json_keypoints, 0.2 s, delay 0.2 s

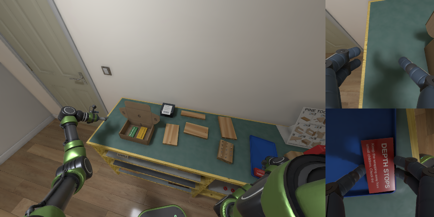R 244 -675 30, -15 -11 -98, -84 54 7, 45, tips 0 -31 145, 12 31 146, -12 31 146. L 765 360 170, 70 -17 -69, -43 -88 -22, 65, tips 0 42 145, 12 -41 146, -12 -41 147. Base. Camera 114 -13 840, 70 -10 -71, -15 -99 0
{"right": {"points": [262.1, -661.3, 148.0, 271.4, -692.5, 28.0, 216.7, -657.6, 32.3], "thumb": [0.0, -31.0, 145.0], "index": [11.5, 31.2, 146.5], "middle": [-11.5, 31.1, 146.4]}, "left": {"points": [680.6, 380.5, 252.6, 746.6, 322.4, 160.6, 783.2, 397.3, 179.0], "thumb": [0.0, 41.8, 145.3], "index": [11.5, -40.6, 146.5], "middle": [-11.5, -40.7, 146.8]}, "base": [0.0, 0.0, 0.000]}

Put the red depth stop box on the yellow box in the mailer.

{"right": {"points": [279.4, -635.0, 184.6, 284.0, -661.9, 65.1, 240.5, -638.0, 68.5], "thumb": [0.0, -20.0, 143.0], "index": [11.5, 22.8, 144.6], "middle": [-11.5, 22.2, 144.5]}, "left": {"points": [680.5, 380.6, 252.7, 746.4, 322.1, 160.7, 783.2, 397.4, 179.1], "thumb": [0.0, 41.6, 145.3], "index": [11.5, -41.3, 146.5], "middle": [-11.5, -41.0, 146.9]}, "base": [0.0, 0.1, 0.000]}
